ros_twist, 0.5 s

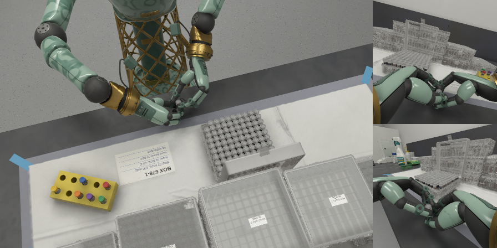R 518 -8 15, -29 66 -69, 91 41 0, 0, tips 15 29 105, 17 47 105, 4 36 98. L 514 -2 39, 35 -77 -53, -91 -41 1, 3, tips 18 -26 106, 20 -47 104, 4 -36 93. Camera 891 -72 705, -43 10 -90, 26 97 -2

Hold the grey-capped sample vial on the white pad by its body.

right_twist: {linear: {x: 0.000, y: 0.000, z: 0.000}, angular: {x: 0.00, y: 0.00, z: 0.00}}
right_gripper: {position: 0.001}
right_thumb: {thumb_x: 0.002, thumb_y: 0.001, thumb_z: 0.001}
right_index: {index_x: 0.000, index_y: 0.002, index_z: 0.002}
right_middle: {middle_x: 0.000, middle_y: 0.003, middle_z: -0.001}
left_twist: {linear: {x: -0.001, y: -0.002, z: 0.000}, angular: {x: 0.00, y: 0.00, z: 0.00}}
left_gripper: {position: 0.000}
left_thumb: {thumb_x: -0.008, thumb_y: -0.014, thumb_z: -0.004}
left_index: {index_x: -0.008, index_y: -0.003, index_z: 0.004}
left_middle: {middle_x: 0.000, middle_y: 0.008, middle_z: 0.005}
